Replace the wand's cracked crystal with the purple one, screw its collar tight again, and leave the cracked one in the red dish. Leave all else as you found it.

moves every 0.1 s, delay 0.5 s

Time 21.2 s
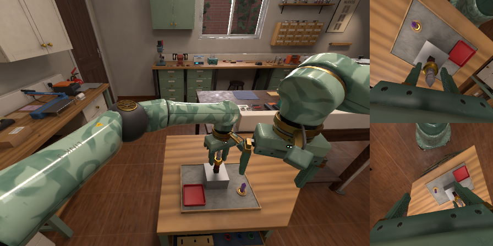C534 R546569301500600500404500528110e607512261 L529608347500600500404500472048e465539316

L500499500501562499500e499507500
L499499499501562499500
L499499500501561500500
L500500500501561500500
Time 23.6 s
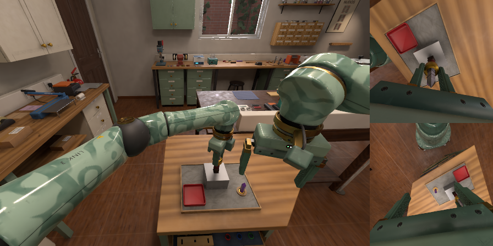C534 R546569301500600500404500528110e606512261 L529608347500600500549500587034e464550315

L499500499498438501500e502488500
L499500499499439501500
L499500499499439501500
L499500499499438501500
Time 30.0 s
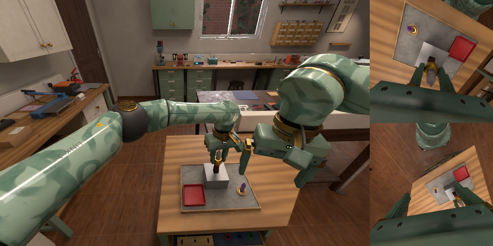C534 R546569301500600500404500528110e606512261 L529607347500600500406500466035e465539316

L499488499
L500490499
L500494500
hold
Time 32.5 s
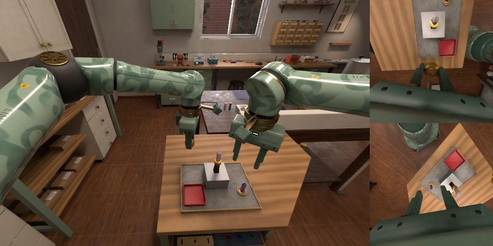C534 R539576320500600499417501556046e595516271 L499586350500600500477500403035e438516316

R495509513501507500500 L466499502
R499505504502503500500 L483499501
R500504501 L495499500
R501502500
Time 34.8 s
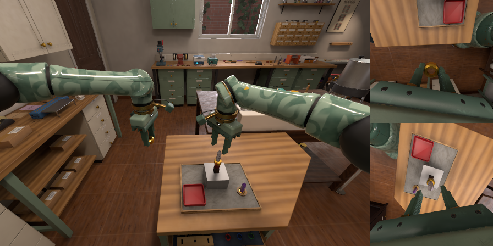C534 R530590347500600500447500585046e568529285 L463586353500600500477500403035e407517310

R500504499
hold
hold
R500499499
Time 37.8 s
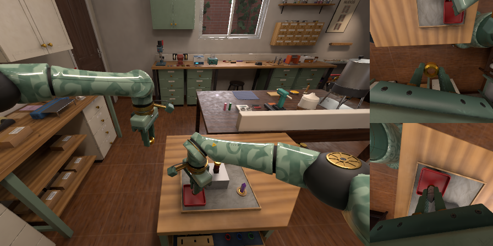C534 R507625328500600500448500585014e563550285 L463587353500600500477500403035e407518310

R500508500
R500503500
R501501499500500500532
hold
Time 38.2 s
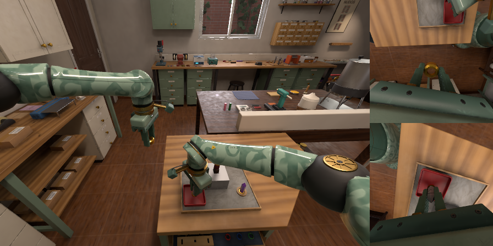C534 R507629328500600500447500585014e562552285 L463587353500600500477500403035e407518310

R500500500
hold
R500499499
R500494499
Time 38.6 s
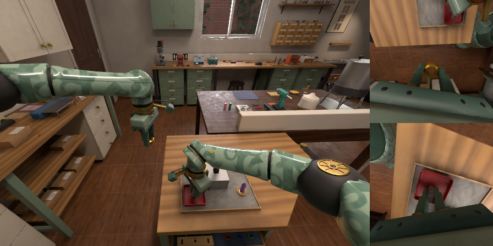C534 R507632328500600500447500585014e561554285 L463587353500600500477500403035e407518310

R500487500
R500475500
R501466499
R506469500
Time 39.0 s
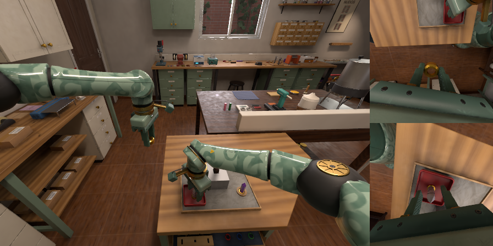C534 R507632328500600500447500585046e561554285 L463587353500600500477500403035e407518310

R514480501
R530491502
R545497503
R554499505
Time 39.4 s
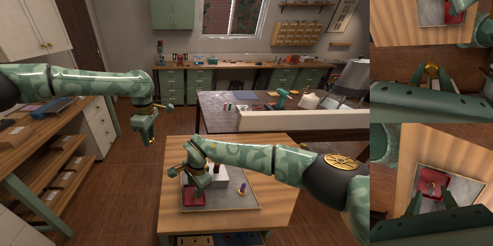C534 R507624328500600500448500585046e562550285 L463587353500600500477500403035e407518310

R555499505 L500499499
R555499505
R555499505e534500486
R552499505
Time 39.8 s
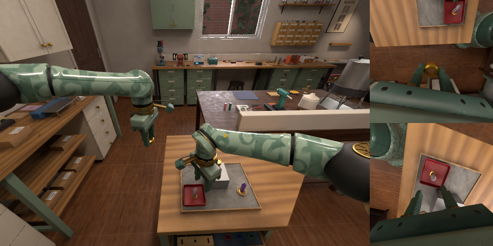C534 R516617329500600500447500585046e569544285 L463587353500600500477500403035e407518310

R547499504
R531500503
R515502501
R504503500500499500500
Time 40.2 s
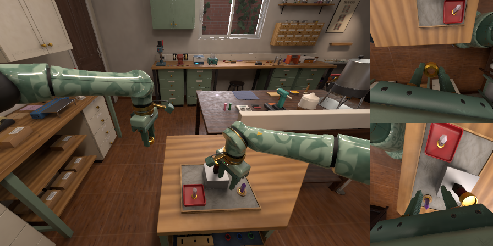C534 R540617331500600500447500585046e585542280 L463587353500600500477500403035e407518310

R501503500
R500502499
hold
hold
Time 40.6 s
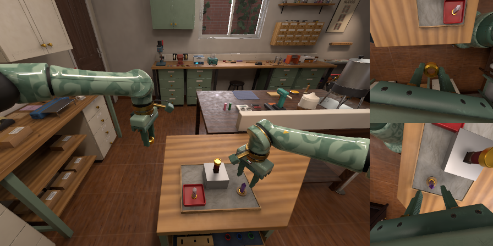C534 R556617332500600500447500585046e595541275 L463587353500600500477500403035e407518310

hold
hold
hold
hold
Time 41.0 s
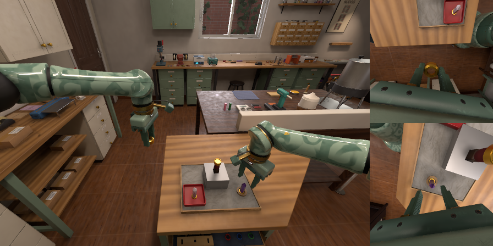C534 R557618332500600500447500585046e596542275 L463587353500600500477500403035e407518310

R500503500
R500507501500501500500
R499515501
R499522501
R499527501
R500526500
R500519499
R500510499501500500464
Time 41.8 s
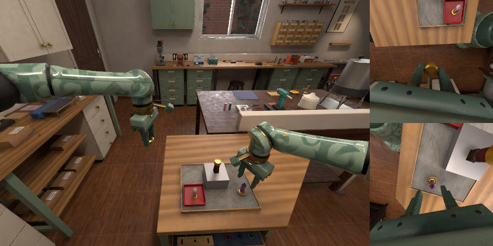C534 R557620333500600500447500585046e595543275 L463587353500600500477500403035e407518310

R500504500
hold
hold
R500499500
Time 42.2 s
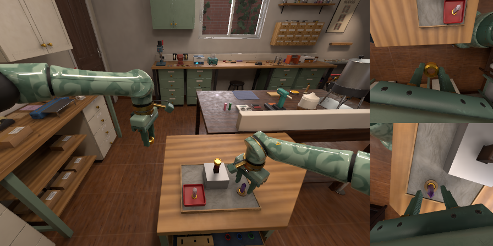C534 R556630333500600499448500585046e593550276 L463587353500600500477500403035e407518310

R500493500500500500495
R500484499
R500467499
R499454500
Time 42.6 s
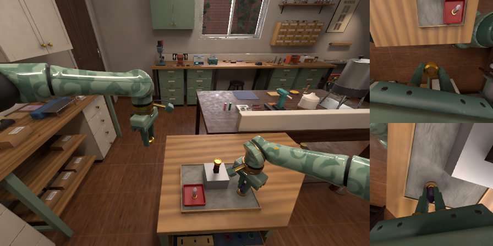C534 R556633333500600500448500585014e593551276 L463587353500600500477500403035e407518310

R493445504
R483445508
R472447514
R463454518
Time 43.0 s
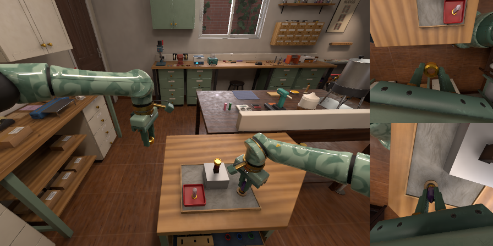C534 R556628333500600500448500585014e593549276 L463587353500600500477499403035e407518310

R459469521
R460485521
R467496517
R477500511
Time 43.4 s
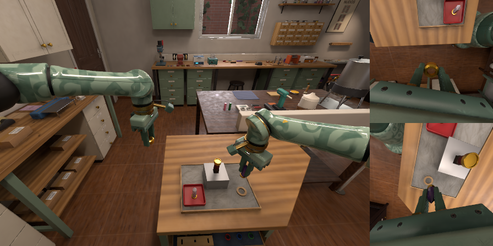C534 R552606336499600500448499585014e593537277 L463587353500600500477500403035e407518310

R488503506
R497506502
R500507500
R501506499
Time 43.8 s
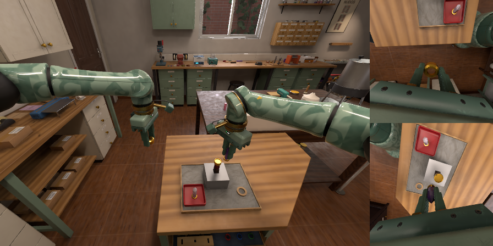C534 R535595344499600500448500585014e577531283 L463587353500600500477500403035e407518310

R500504499
hold
hold
hold
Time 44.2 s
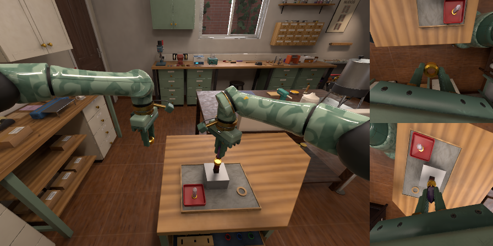C534 R531597347499600500448500585014e569533285 L463587353500600500477500403035e407518310

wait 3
R500502500
R500505500
R500506500
R500505500
R499504500
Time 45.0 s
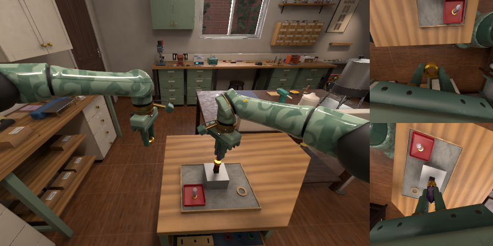C534 R531599346499600500448500585014e569534285 L463587353500600500477500403035e407518310

R499504499
R500503499
R501503499
hold
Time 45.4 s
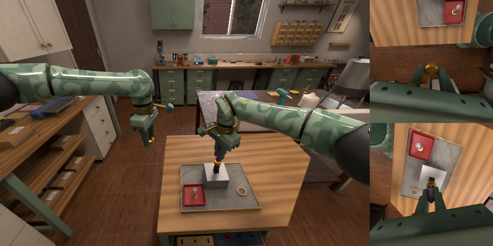C534 R531601347499600500448500585014e568535285 L463587353500600500477500403035e407518310

hold
hold
R500500500500500499526
hold
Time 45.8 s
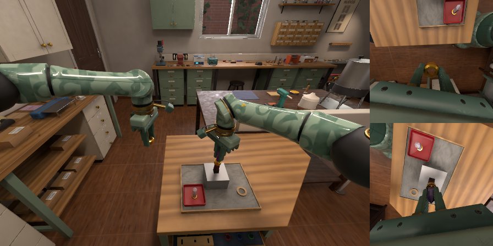C534 R531602347499600500448500585014e568536285 L463587353500600500477500403035e407518310

R499500499500500500500
hold
R500496499
R500491500
R500481500 L504499499
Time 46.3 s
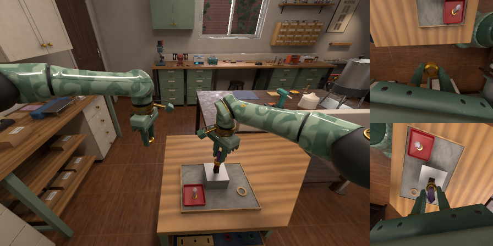C534 R531603347500600500448500585039e568536285 L463587353500600500477500403035e407518310

R500468499 L511499498
R503465498 L524499497
R508473495 L540499495
R519485490 L552499494
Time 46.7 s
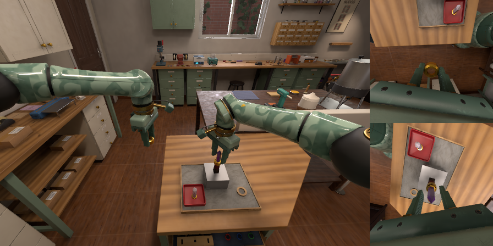C534 R531602347500600500448500585040e568536285 L463587353500600500477500403035e407518310

R534492483 L556498494
R545497477 L556498494
R549498474e552496478 L556498494
R549498473e549498475 L556499494
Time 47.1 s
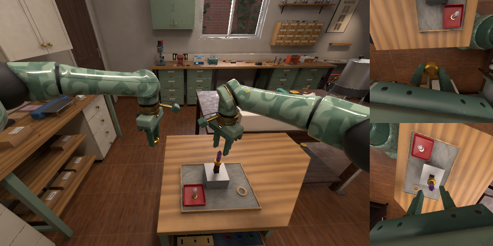C534 R532590346500600500448500585040e569529285 L470587353500600499477499403035e411517312

R550498473e546498472 L556499494
R550498473 L556498494
R550499473 L554499494
R549498474 L546499495
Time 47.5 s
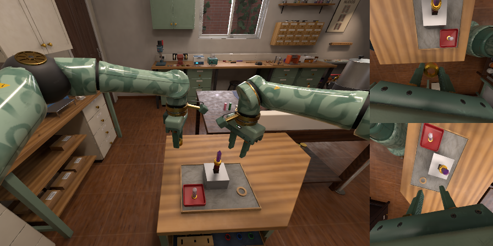C534 R546587339500600501448499585040e583525280 L493587351499600500477499403035e429516316

R549498474 L532501497
R541499478 L516503499
R527499485 L505504500
R513499492 L500504500
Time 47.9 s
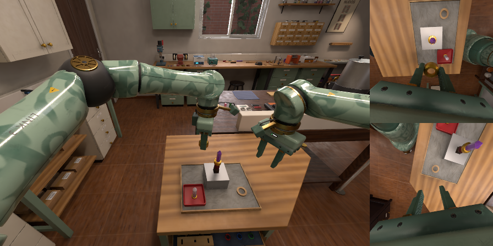C534 R567586328500600501448499585040e603524268 L517586348499600499477499403035e451517316

L499503500
R501500499
hold
hold
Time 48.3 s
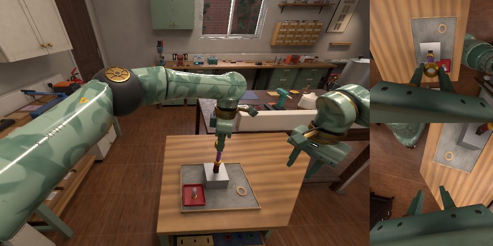C534 R585586319499600501448499585040e616523255 L529587347500600500477500403035e465521313

R499499500
hold
hold
hold
